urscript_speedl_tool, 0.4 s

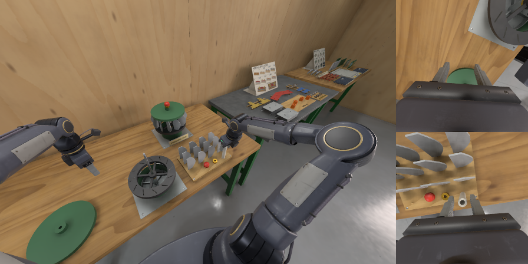R 154 565 505, -13 97 23, 87 0 50, 39. L -455 495 323, 1 100 0, 78 -1 -63, 60. Base. Camera 672, 0 66 75, 100 0 0

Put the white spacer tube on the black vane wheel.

speedl(in_tool([0.000, 0.000, 0.000, 0.01, 0.00, 0.00]), a=5) # right
rq_move(255) # right
speedl(in_tool([0.000, 0.000, 0.000, 0.00, 0.00, 0.00]), a=5) # left
rq_move(116) # left
set_base([0.000, 0.000, 0.000])
